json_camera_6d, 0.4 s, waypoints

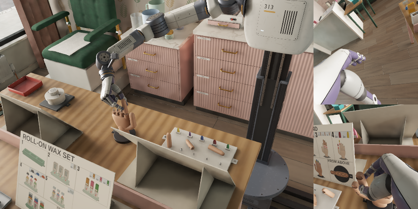R -142 5 1166, 69 71 14, -50 61 -62, 6, tips 14 32 124, 15 60 126, 7 45 63, -10 43 56, -22 42 51. L 544 -67 786, 8 78 62, 17 -63 76, 96, tips 15 12 123, 21 -106 124, 4 -106 125, -13 -107 122, -28 -104 102. Base. Camera 913, -8 -78 -62
{"right": {"position": [-0.142, 0.005, 1.166], "rotation": [0.525, -0.357, -0.773, -0.498, 0.608, -0.619], "gripper": 0.006, "thumb": [0.014, 0.032, 0.124], "index": [0.015, 0.060, 0.126], "middle": [0.007, 0.045, 0.063], "ring": [-0.010, 0.043, 0.056], "little": [-0.022, 0.042, 0.051]}, "left": {"position": [0.544, -0.067, 0.786], "rotation": [-0.982, -0.042, 0.184, 0.169, -0.628, 0.760], "gripper": 0.096, "thumb": [0.015, 0.012, 0.123], "index": [0.021, -0.106, 0.124], "middle": [0.004, -0.106, 0.125], "ring": [-0.013, -0.107, 0.122], "little": [-0.028, -0.104, 0.102]}, "base": [0.000, 0.000, 0.000]}

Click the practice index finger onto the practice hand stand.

{"right": {"position": [-0.141, 0.013, 1.172], "rotation": [0.525, -0.356, -0.773, -0.498, 0.608, -0.619], "gripper": 0.000, "thumb": [0.015, 0.040, 0.122], "index": [0.017, 0.051, 0.123], "middle": [0.007, 0.045, 0.063], "ring": [-0.010, 0.043, 0.056], "little": [-0.021, 0.042, 0.051]}, "left": {"position": [0.543, -0.067, 0.786], "rotation": [-0.982, -0.042, 0.184, 0.169, -0.628, 0.760], "gripper": 0.096, "thumb": [0.015, 0.012, 0.123], "index": [0.021, -0.106, 0.124], "middle": [0.004, -0.106, 0.125], "ring": [-0.013, -0.107, 0.122], "little": [-0.028, -0.104, 0.102]}, "base": [0.000, 0.000, 0.000]}
